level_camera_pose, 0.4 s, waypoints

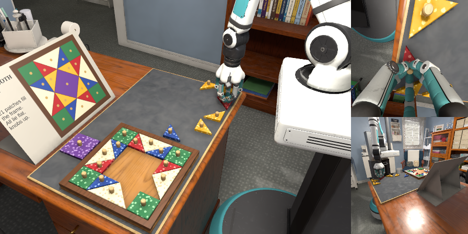R 206 661 938, 0 100 0, -38 0 93, 12, tips 0 -12 148, 12 -4 149, 9 12 148, -9 12 148, -13 -4 147. Base. Camera 704, 0 63 78, 100 -1 0
R551665485500600500462500593012t500500500i500500500m500500500r500500500l500500500 B500500500

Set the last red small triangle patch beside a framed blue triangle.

R551660484500600500462500593000t500516491i481506488m489484489r511485489l517505489
